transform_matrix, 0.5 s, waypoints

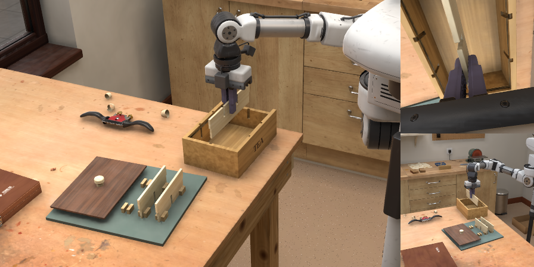R 693 2 132, -1 0 -100, -97 -24 0, 5. Base. Camera -347 1106 992, 62 -59 -52, -72 -70 -6
matrix: 0.244 -0.970 -0.006 0.693 -0.970 -0.244 0.003 0.002 -0.005 0.005 -1.000 0.132; gripper: 0.005
base: 0.000 0.000 0.000

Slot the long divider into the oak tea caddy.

matrix: 0.244 -0.970 0.001 0.695 -0.970 -0.244 -0.003 0.002 0.003 0.000 -1.000 0.099; gripper: 0.000
